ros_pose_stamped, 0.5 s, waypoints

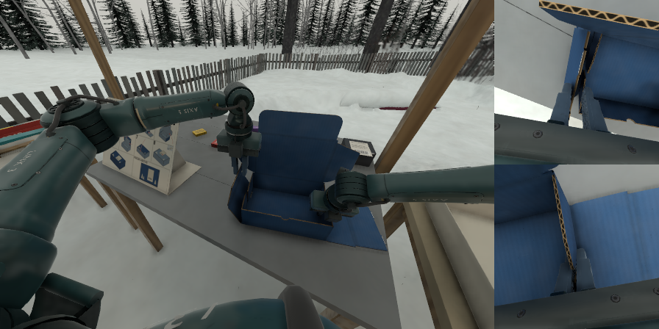R 491 -130 18, 40 2 -92, 4 -100 0, 3. L 478 136 149, 0 0 -100, 1 -100 0, 16. Base. Head 14 37. Camera 112 21 464, 77 20 -61, 25 -97 0
right_pose: {position: {x: 0.4910, y: -0.1299, z: 0.0179}, orientation: {x: -0.979, y: -0.017, z: -0.205, w: 0.004}}
right_gripper: {position: 0.0028}
left_pose: {position: {x: 0.4782, y: 0.1363, z: 0.1486}, orientation: {x: -1.000, y: -0.006, z: -0.002, w: 0.002}}
left_gripper: {position: 0.0161}
base: {forward: 0.0000, left: 0.0000, turn_left: 0.000}
head: {pan: 0.251, tilt: 0.653}

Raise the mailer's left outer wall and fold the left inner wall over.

right_pose: {position: {x: 0.4910, y: -0.1306, z: 0.0070}, orientation: {x: -0.979, y: -0.018, z: -0.205, w: 0.004}}
right_gripper: {position: 0.0003}
left_pose: {position: {x: 0.4794, y: 0.2286, z: 0.1523}, orientation: {x: -0.996, y: -0.006, z: -0.004, w: -0.088}}
left_gripper: {position: 0.0301}
base: {forward: 0.0001, left: 0.0000, turn_left: 0.000}
